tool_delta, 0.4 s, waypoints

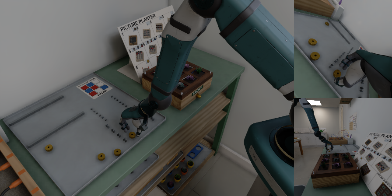R -64 690 615, 1 100 -1, -83 1 56, 37, tips 15 21 125, 24 72 125, 7 73 125. Base. Camera 730, -1 65 76, 100 1 0

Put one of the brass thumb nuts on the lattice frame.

R499500520499500500500t500500500i500500500 B500500500
